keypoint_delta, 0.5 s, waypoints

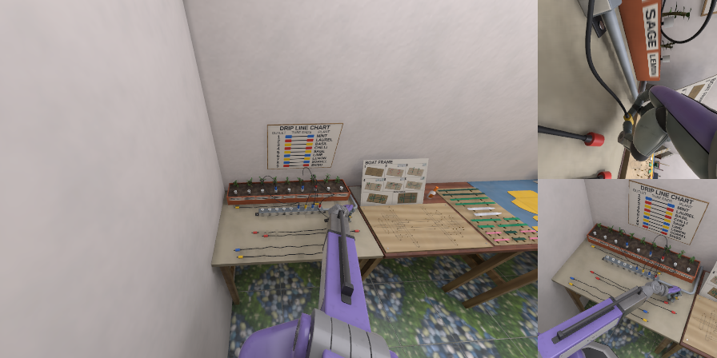R 486 872 666, 65 75 -15, 22 0 98, 0, tips 18 39 103, 19 63 104, 7 31 69, -8 28 63, -17 31 55. Base. Camera 893, 0 64 76, 100 0 0

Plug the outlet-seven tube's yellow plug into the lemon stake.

R534445534423547511426546510t502511493i502490495m500501500r500500499l500500502 B500500500
